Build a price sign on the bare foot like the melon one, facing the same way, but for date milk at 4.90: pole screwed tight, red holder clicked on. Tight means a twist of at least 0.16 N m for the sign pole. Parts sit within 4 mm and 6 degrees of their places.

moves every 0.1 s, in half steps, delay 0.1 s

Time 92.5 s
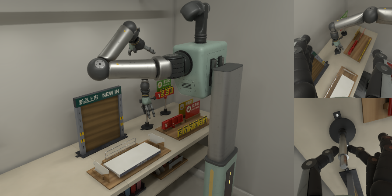C520 R489694700502600500570498429017t500482643i523578645m500517646r477579645e554592688 L486558619521552583596506472126t500576645i523426647m500426647r477426647e445559501

R502498498498396502500
R502498500498394502500
R502496500498394502500e482474497
R502496500498394502500
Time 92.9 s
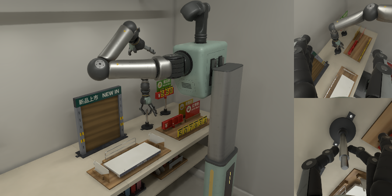C520 R489695700502600499600498499018t500482643i523578645m500518646r477579645e552587688 L487558619521552583596506472126t500576645i523426647m500426647r477426647e445559501

R500496500498394502500
R500498498498394502500
R500498498498394502500
R500498498498394502500
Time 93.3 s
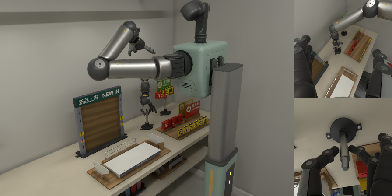C520 R489695700502600499571499571019t500482643i523578645m500519646r477579645e549581688 L487558619521552583596506472126t500576645i523426647m500426647r477426647e445559501

R500496500498402502500t500499502i500524484m500501500r500523484
R502496498498420500500t500501501
R502498498500446500500t500502501
R504498499500474500500t500503500
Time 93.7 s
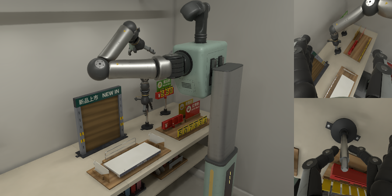C520 R489694700502600500517500599019t500483644i523600631m500519646r477601630e547577687 L486558619521552583596506472126t500576645i523426647m500426647r477426647e445559501

R504498501t500504500i500503497
hold
Rt500504500
Rt500501500i500501500m500496499
Rt500509496i500498502m500483494r500498502
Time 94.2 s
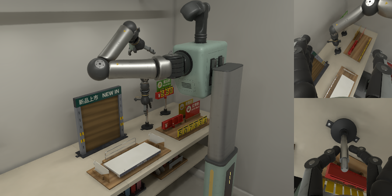C520 R489694700503600499516500599016t500486645i523603629m500519646r477602629e546577686 L486558619521552583596506472126t500576645i523426647m500426647r477426647e445559501

R508500503t500518491i500495504m500470486r500496504
Rt500519490i500494505m500471485r500494505
Ri500494505m500474487r500494505
Rt500521489i500494505m500471484r500494505
